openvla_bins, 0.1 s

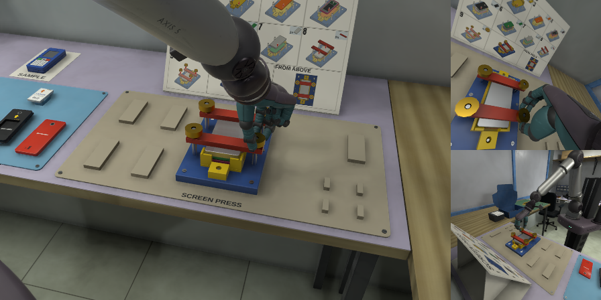R 52 -23 716, -2 78 62, 57 -50 65, 23, tips 8 27 124, 24 64 126, 6 66 125, -10 43 56, -22 42 51. Camera 503, 2 -78 -62

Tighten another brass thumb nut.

128 128 128 128 128 128 84 129 124 128 128 131 128 128 131 128 128 127 129 128 128 128
